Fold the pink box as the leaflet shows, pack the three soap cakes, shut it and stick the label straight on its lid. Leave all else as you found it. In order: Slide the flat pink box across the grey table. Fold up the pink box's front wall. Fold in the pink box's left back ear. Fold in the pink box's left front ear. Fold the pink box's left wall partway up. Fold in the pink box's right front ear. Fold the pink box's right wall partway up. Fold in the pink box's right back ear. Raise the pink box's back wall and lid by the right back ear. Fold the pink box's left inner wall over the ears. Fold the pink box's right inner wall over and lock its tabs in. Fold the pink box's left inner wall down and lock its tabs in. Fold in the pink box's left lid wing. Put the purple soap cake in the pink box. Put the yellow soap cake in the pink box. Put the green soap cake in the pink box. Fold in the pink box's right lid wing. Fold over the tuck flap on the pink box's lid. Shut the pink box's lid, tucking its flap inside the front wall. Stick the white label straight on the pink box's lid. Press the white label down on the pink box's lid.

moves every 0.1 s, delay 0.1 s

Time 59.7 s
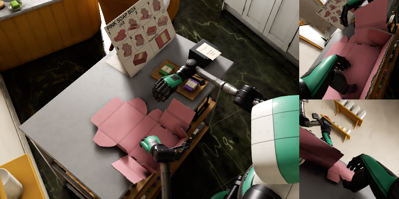C554 R516776456445569452449427455039t515520624i521574626m504574626r488574622l472576609e604743432 L504787393490599504536507407058t514491624i522417626m504417625r488417622l473415609e521764288

R492515494 L501520497508500511500t504495501
R490509492500501500500 L500520498508500510500
R486504488 L499521499505500508500i500497501
R482502483 L498521500502500504500t503497500i500499500
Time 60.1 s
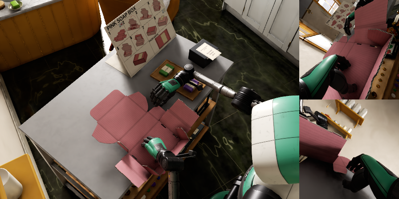C554 R513780452445569453449427455039t515520624i521574626m504574626r488574622l472576609e601744430 L505786392475596516533524409058t514490625i521417625m504417625r488417622l473415609e525766281

R483501484500499499500e501506496 L496522501498500498500t502495500i500503500m500501500
R487499489 L494522502494500493500t502491500i500506500m500503500
R492497495501498499500 L494522502491500490500t503490500
R495496498501497498500 L494523501489500487500t503491500i501505500
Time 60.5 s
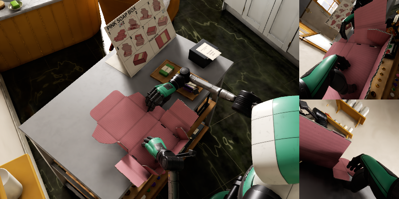C554 R507779446446569453448428454040t515519624i521574626m504574626r488574622l472576609e602747428 L505786393479597512534519408058t513490624i520417625m504418625r488417622l473415609e524766282

R493493496503497496500 L495523500490500488500t503493500i501504500m499500500
R489491491505497494500 L496522499492500491500t503494500i501503500m500499500
R484490485508497491500t501502501 L497522498495500495500t503495500i501502500
R480491480510497489500 L498521498t502496500
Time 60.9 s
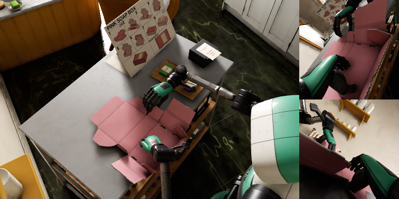C554 R504776442453576455446434447041t515518624i521574626m504574626r488574622l472576609e601746429 L504787393494600501536504407057t513490624i520417625m504419625r488417622l473415609e521764289

R479496477512497488500t501504500 Lm500498500
R479504477512496488500 Lt502497501i500501501
R480510479512497489500t501505499
R482515481511497490500
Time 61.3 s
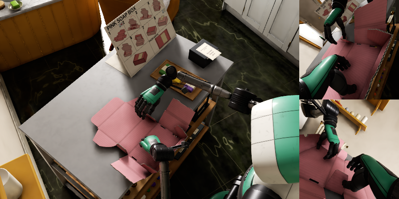C554 R496776432471591469439458433039t515520625i521574626m504574626r488574622l472576609e595742428 L504787393494600501536503407058t513491624i520417625m504418625r488417622l473415609e521764290

R488512489509498491500
R497503500508500492500
R505498510508501491500
R510499516509500488500 Li501501500
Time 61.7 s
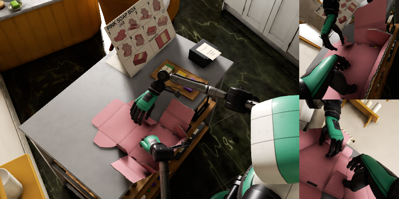C554 R495778431484597482435476428036t516522624i521574626m504574626r488574622l472576609e592739429 L504787393494600501536503407058t513491624i520417625m504418625r488417622l473415609e521764290

R511502518510498486500t500499500
R511506518509497484500t499499500
R510508517508496485500t499498500
R508507514507497488500
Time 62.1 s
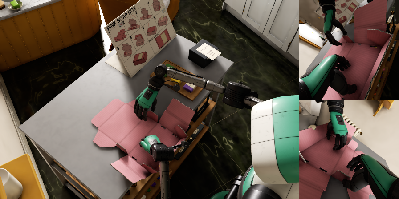C554 R502779439506600495435499424037t515522624i521574626m504574626r488574622l472576609e587731429 L504787393494600501536503407058t513491624i521417625m504418625r488417622l473415609e521764290

R505505509504498492500t500498500
R502503505502499496500
hold
hold
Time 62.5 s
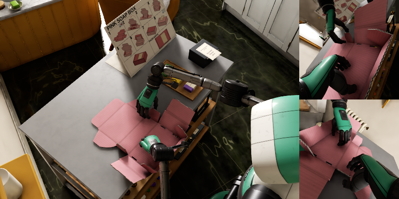C554 R504780441513599499437507423039t515520624i521574626m504574626r488574622l472576609e585729429 L504787393494600501536503407058t513491624i521417625m504418625r488417622l473415609e521764290

hold
hold
hold
R498503500
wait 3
Rt500505500i500494500m500494500r500495500l500495500
hold
